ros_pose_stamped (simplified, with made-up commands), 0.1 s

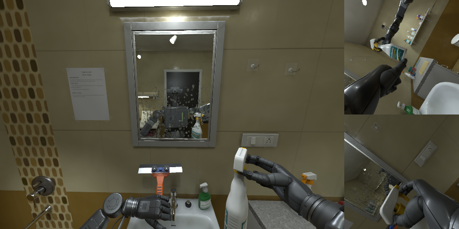R 455 -84 1317, 31 95 0, 95 -31 -1, 57, tips 13 10 124, 23 81 125, 6 83 125, -10 43 56, -22 42 51. L 429 159 1040, 49 -56 -67, 7 79 -61, 0, tips 69 -93 79, 22 -46 75, 5 -40 69, -11 -40 69, -29 -50 79. Base. Head 18 11. Camera 80 29 1543, 93 31 -20, 32 -95 0
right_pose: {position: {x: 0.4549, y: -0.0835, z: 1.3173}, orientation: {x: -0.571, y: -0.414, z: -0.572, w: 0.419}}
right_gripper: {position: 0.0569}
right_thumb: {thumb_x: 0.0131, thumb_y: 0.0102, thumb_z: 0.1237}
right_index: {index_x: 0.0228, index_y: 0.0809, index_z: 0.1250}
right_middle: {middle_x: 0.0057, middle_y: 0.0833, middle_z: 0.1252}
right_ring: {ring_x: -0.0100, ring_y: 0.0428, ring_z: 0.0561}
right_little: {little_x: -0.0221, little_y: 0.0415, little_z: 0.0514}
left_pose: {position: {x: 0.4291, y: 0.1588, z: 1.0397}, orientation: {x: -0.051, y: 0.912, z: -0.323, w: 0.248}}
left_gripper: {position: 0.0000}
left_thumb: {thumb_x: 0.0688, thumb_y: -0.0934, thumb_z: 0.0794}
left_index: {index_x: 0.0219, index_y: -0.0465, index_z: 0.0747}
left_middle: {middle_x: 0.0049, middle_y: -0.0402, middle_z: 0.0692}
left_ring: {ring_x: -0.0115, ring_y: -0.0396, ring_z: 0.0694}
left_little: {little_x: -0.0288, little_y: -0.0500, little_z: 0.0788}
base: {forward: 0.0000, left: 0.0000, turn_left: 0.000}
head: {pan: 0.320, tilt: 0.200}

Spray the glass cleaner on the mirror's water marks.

right_pose: {position: {x: 0.4458, y: -0.0382, z: 1.3372}, orientation: {x: -0.543, y: -0.450, z: -0.543, w: 0.456}}
right_gripper: {position: 0.0422}
right_thumb: {thumb_x: 0.0207, thumb_y: 0.0199, thumb_z: 0.1232}
right_index: {index_x: 0.0235, index_y: 0.0780, index_z: 0.1246}
right_middle: {middle_x: 0.0059, middle_y: 0.0778, middle_z: 0.1244}
right_ring: {ring_x: -0.0102, ring_y: 0.0426, ring_z: 0.0563}
right_little: {little_x: -0.0218, little_y: 0.0415, little_z: 0.0513}
left_pose: {position: {x: 0.4289, y: 0.1591, z: 1.0402}, orientation: {x: -0.050, y: 0.912, z: -0.321, w: 0.251}}
left_thumb: {thumb_x: 0.0645, thumb_y: -0.0959, thumb_z: 0.0796}
left_index: {index_x: 0.0220, index_y: -0.0460, index_z: 0.0710}
left_middle: {middle_x: 0.0052, middle_y: -0.0418, middle_z: 0.0647}
left_ring: {ring_x: -0.0115, ring_y: -0.0397, ring_z: 0.0655}
left_little: {little_x: -0.0288, little_y: -0.0498, little_z: 0.0772}
